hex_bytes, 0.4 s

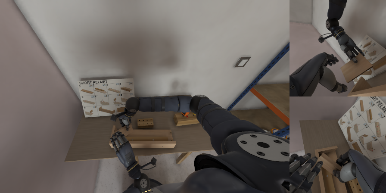R -115 602 308, 12 93 -35, -69 33 65, 10, tips 16 34 124, 20 59 126, 4 59 124, -12 57 122, -28 56 109. L -136 590 228, -62 40 68, 14 90 -41, 81, tips 15 1 124, 21 -95 126, 4 -95 126, -12 -96 122, -28 -96 107. Base. Camera 1603, 0 72 69, 100 0 0

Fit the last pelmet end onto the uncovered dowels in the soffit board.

46C52285C7076FC49EFFF8008008008008008008008008008008008008008008006797AE94549B81E725262800800800800800800800800800800800800800800800800800800
